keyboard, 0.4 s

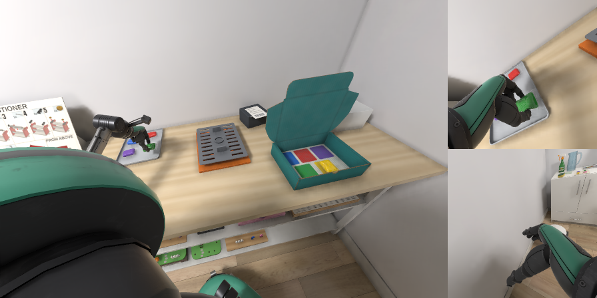R 503 373 -100, 71 64 28, 36 1 -93, 96, tips 15 -12 123, 21 106 124, 4 106 125, -13 107 122, -28 104 102. L -380 416 513, 5 100 3, 24 2 -97, 16, tips 15 -24 124, 15 -66 125, 7 -44 69, -10 -40 61, -21 -40 55. Base. Head 38 36. Camera 473, -6 67 74, 100 8 0

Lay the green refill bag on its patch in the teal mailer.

L> d85 r25 s24 i6 e12 l7 x15 thumb 0 1 0 index 0 -2 1 middle -1 0 2 ring 0 0 2 little 0 1 2
